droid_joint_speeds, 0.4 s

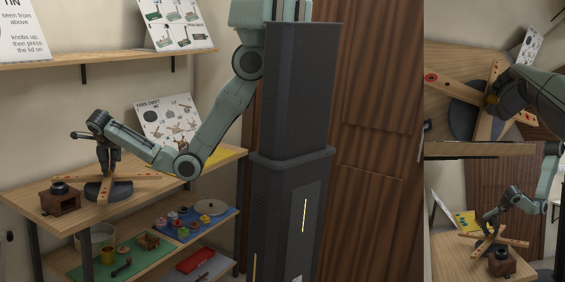R joints -45 23 96 -40 -110 68, 548 297 918, 0 0 -100, 77 -64 0, 23, tips 19 32 148, 30 73 150, 8 75 149, -13 51 67. Torso joints 660. Base. Camera -822 855 1504, 75 -59 -30, -61 -79 2

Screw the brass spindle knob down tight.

[0.00, -0.03, 0.05, 0.02, 0.04, -0.09, 0.78, -0.012, -0.053, 0.013, 0.002, 0.019, 0.005, 0.003, 0.016, 0.006, 0.000, 0.000, 0.000, 0.000, 0.000, 0.000, 0.000]
